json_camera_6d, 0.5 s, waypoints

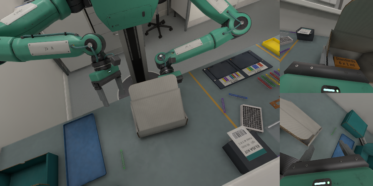R -100 18 575, 27 89 37, -52 46 -72, 88. L 172 19 667, 27 88 -39, -96 27 -4, 2. Base. Camera 689, -14 -56 -81
{"right": {"position": [-0.100, 0.018, 0.575], "rotation": [0.807, -0.006, -0.591, -0.523, 0.458, -0.719], "gripper": 0.088}, "left": {"position": [0.172, 0.019, 0.667], "rotation": [-0.070, -0.390, -0.918, -0.961, 0.274, -0.043], "gripper": 0.002}, "base": [0.000, 0.000, 0.000]}

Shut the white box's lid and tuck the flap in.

{"right": {"position": [-0.074, 0.014, 0.535], "rotation": [0.950, -0.023, -0.311, -0.225, 0.638, -0.736], "gripper": 0.088}, "left": {"position": [0.172, 0.020, 0.667], "rotation": [-0.068, -0.388, -0.919, -0.960, 0.275, -0.045], "gripper": 0.004}, "base": [0.000, 0.000, 0.000]}
